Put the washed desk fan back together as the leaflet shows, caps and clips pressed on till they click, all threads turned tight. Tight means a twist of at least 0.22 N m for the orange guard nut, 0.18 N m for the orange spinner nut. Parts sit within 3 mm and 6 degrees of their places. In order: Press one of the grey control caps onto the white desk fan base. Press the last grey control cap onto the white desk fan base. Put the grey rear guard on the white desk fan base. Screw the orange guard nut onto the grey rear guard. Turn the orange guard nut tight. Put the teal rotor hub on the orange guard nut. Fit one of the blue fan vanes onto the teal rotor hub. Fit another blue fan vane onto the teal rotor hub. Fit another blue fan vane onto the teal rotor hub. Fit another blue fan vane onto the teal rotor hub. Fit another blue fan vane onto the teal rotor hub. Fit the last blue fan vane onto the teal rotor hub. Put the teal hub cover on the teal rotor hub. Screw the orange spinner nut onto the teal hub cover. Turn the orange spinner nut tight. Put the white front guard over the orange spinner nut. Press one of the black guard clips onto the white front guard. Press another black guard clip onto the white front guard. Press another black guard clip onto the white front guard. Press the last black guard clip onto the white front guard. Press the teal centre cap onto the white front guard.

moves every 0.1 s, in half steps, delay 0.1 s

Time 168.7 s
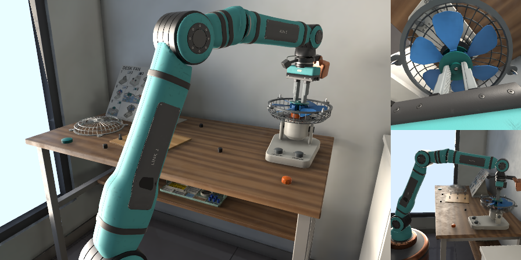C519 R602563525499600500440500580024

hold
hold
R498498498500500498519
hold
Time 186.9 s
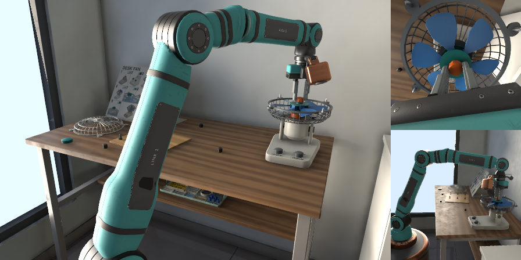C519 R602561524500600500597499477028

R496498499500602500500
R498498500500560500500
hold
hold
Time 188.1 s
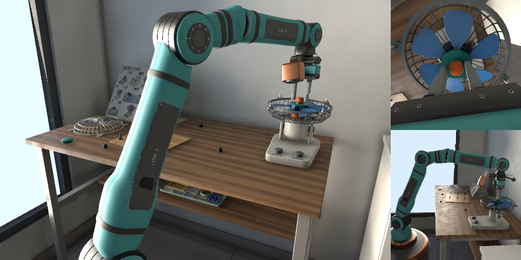C519 R602561525500600500578500437037

R496498497500412500500
R498498498500378500500
R498496498500360500500
R498496498500356500500
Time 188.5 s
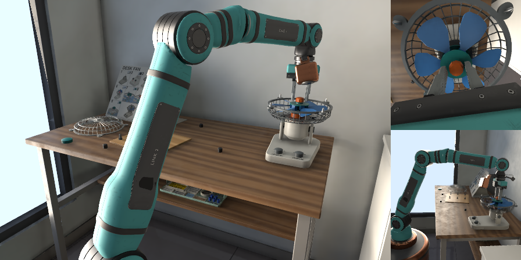C519 R602561525500600500599500487037

R498496498500354500500
R498496498500352500500
R498496498500352500500
R498498498502352500500
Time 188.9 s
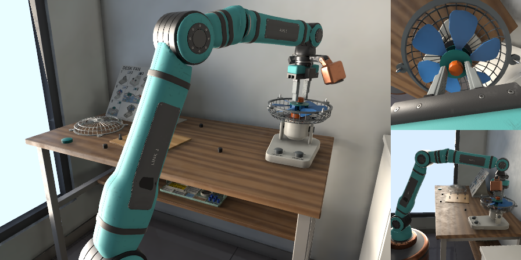C519 R602561525500600499578501562037

R496498499502354500500
R496498499502354500500
R496496497500354498500
R498496498500352498500
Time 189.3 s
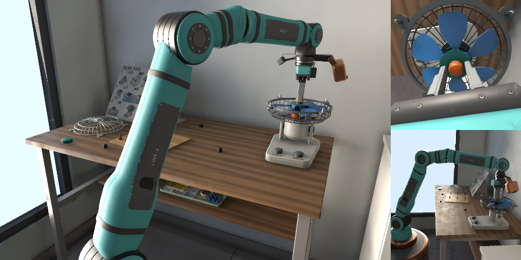C519 R602561525500600500510500600037

R498496498502352500500
R498496498502352500500
R498496498502354500500
R498496498500354500500
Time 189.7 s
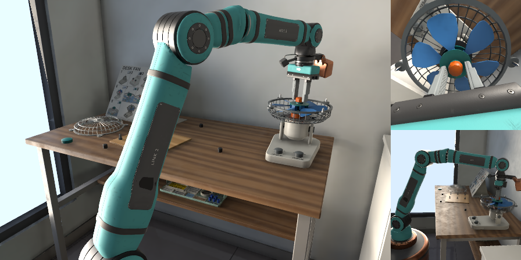C519 R602561525500600500428500569037

R498496498500354500500
R498498500500352500500
R498498500500352500500
R498496498500352500500
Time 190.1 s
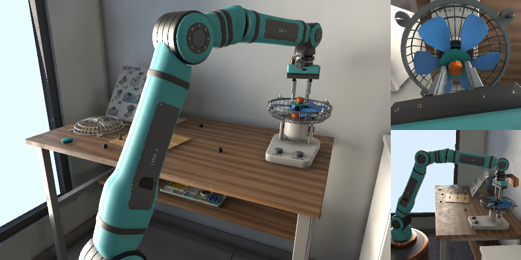C519 R602561525500600500400500505037

R498496498500354500500
R498496498500354502500
R498496498500354502500
R498496500500352502500
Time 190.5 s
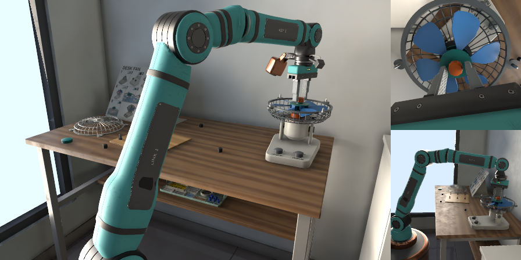C519 R602561525500600500427500432037

R498496500500352500500
R498498500500354500500
R498498498500386500500
R498498498500430500500
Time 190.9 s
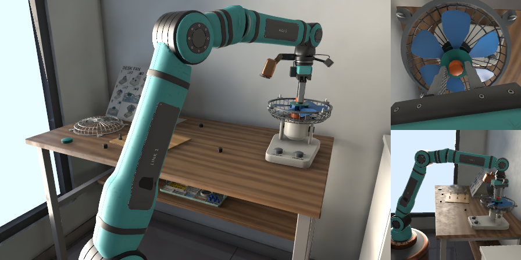C519 R602561525500600500496500400037

R498496498500468500500
hold
hold
hold
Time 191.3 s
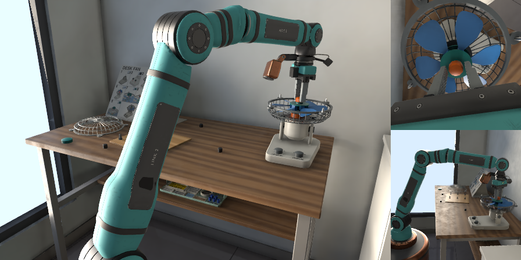C519 R602561525500600500510500400037

R496498497500500500463
hold
hold
hold
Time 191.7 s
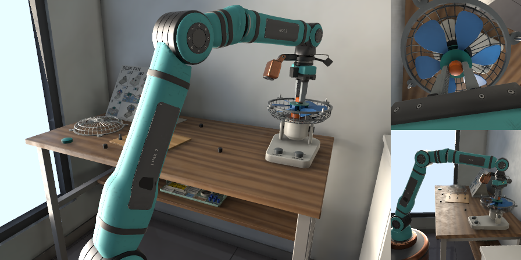C519 R602561525500600500510500400028

R498496498500502500500
R498498498500532500500
R498498498500576500500
R498498498500616500500
R498498498500636500500
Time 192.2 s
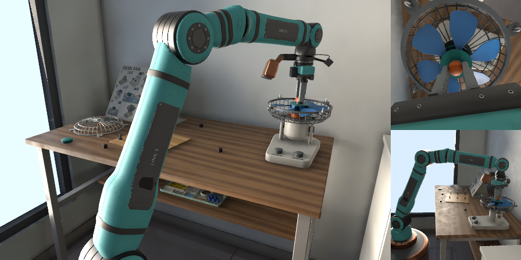C519 R602561525500600500479500402028

R496498497500644500500
R496498497500646500500
R496498497500646500500
R496498497500646500500
